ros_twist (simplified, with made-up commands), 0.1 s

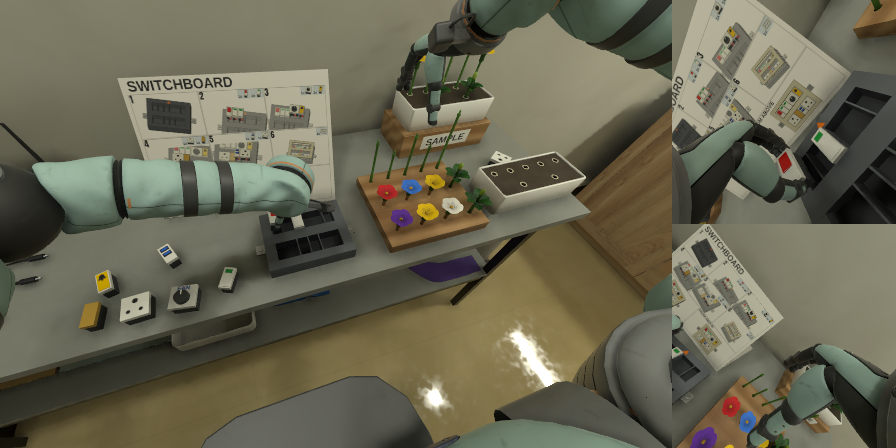R 486 -279 326, 0 0 -100, 100 0 0, 81, tips 13 -10 103, 18 89 104, 3 90 105. L 527 -35 76, 0 19 -98, -100 1 1, 40, tips 12 -14 104, 17 -66 105, 3 -66 105. Base. Camera 137 -28 553, 56 -21 -80, -30 -95 4

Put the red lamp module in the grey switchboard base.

right_twist: {linear: {x: 0.000, y: 0.000, z: 0.000}, angular: {x: 0.00, y: 0.00, z: 0.00}}
right_gripper: {position: 0.081}
right_thumb: {thumb_x: 0.000, thumb_y: 0.000, thumb_z: 0.000}
right_index: {index_x: 0.000, index_y: 0.000, index_z: 0.000}
right_middle: {middle_x: 0.000, middle_y: 0.000, middle_z: 0.000}
left_twist: {linear: {x: 0.001, y: -0.003, z: -0.012}, angular: {x: 0.00, y: 0.00, z: 0.00}}
left_gripper: {position: 0.025}
left_thumb: {thumb_x: 0.000, thumb_y: 0.000, thumb_z: 0.000}
left_index: {index_x: 0.000, index_y: 0.000, index_z: 0.000}
left_middle: {middle_x: 0.000, middle_y: 0.000, middle_z: 0.000}
cmd_vel: {linear: {x: 0.000, y: 0.000}, angular: {z: 0.00}}
